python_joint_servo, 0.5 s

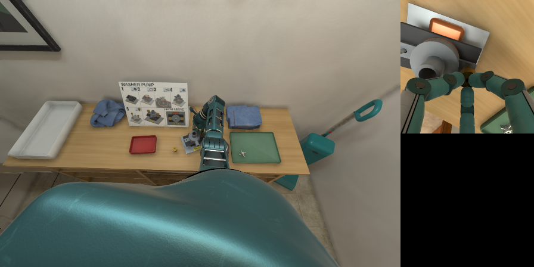R joints -18 38 49 38 -97 76, 515 209 116, 2 -1 -100, 56 -83 2, 10, tips 0 -14 152, 10 6 151, -13 7 153. Torso joints 827. Base. Camera 86 26 885, 46 21 -86, 41 -91 0
arm.servo_j([-0.314, 0.663, 0.857, 0.659, -1.700, 1.319])
arm.gripper.move(0.010)
arm.move_thumb(0.000, -0.014, 0.152)
arm.move_index(0.010, 0.006, 0.151)
arm.move_middle(-0.013, 0.007, 0.153)
torso.move(0.827)
base.move(0.000, 0.000, 0.000)

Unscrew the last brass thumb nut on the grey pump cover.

arm.servo_j([-0.306, 0.524, 1.138, 0.685, -1.536, 1.757])
arm.gripper.move(0.011)
arm.move_thumb(0.000, -0.014, 0.153)
arm.move_index(0.012, 0.007, 0.153)
arm.move_middle(-0.010, 0.005, 0.153)
